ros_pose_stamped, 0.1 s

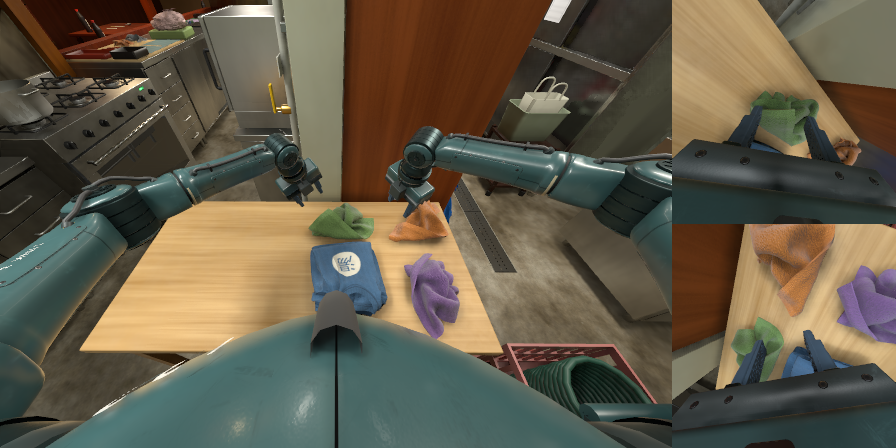R 556 -176 978, 24 -3 -97, -81 -56 -19, 53. L 621 80 953, 34 -20 -92, 48 -81 35, 59. Base. Head 0 49. Camera 107 0 1409, 66 0 -75, 0 -100 0
right_pose: {position: {x: 0.5559, y: -0.1757, z: 0.9775}, orientation: {x: -0.874, y: 0.469, z: -0.115, w: 0.044}}
right_gripper: {position: 0.0532}
left_pose: {position: {x: 0.6209, y: 0.0799, z: 0.9528}, orientation: {x: 0.941, y: 0.275, z: 0.138, w: 0.144}}
left_gripper: {position: 0.0593}
base: {forward: 0.0000, left: 0.0000, turn_left: 0.000}
head: {pan: 0.001, tilt: 0.851}

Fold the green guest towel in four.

right_pose: {position: {x: 0.5687, y: -0.1697, z: 0.9704}, orientation: {x: -0.905, y: 0.405, z: -0.127, w: 0.041}}
right_gripper: {position: 0.0502}
left_pose: {position: {x: 0.6236, y: 0.0741, z: 0.9477}, orientation: {x: 0.946, y: 0.242, z: 0.155, w: 0.150}}
left_gripper: {position: 0.0587}
base: {forward: 0.0000, left: 0.0002, turn_left: 0.000}
head: {pan: 0.002, tilt: 0.851}
